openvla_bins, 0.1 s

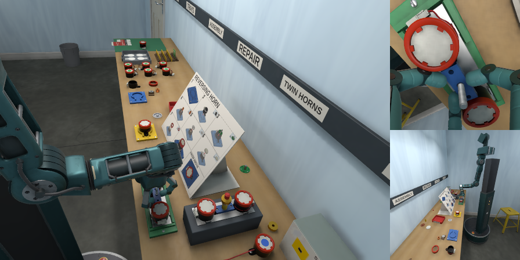R -130 215 774, -5 78 62, 72 46 -52, 26, tips 0 -21 135, 21 12 135, -17 10 135. Base. Camera 685, 8 -79 -60

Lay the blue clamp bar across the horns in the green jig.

128 129 129 128 128 128 20 128 128 128 128 128 128 128 128 128 128 128 128
